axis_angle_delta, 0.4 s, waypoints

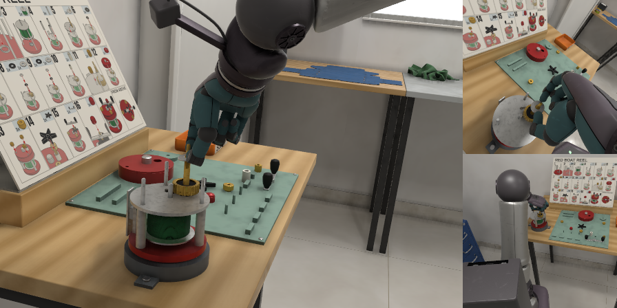R 573 -90 127, 26 1 -97, 2 -100 0, 9, tips 17 30 107, 18 64 107, 6 44 65, -10 42 58, -21 41 53. Base. Camera 588 554 339, -10 -95 -29, -99 8 8

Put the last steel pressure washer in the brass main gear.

position: 0.2 0.0 0.0; gripper: 0.5; thumb: 0.0 0.3 -0.1; index: 0.1 -0.3 -0.2; middle: 0.0 0.0 0.2; ring: 0.0 -0.1 0.2; little: 0.0 -0.1 0.2
base: 0.0 0.0 0.0
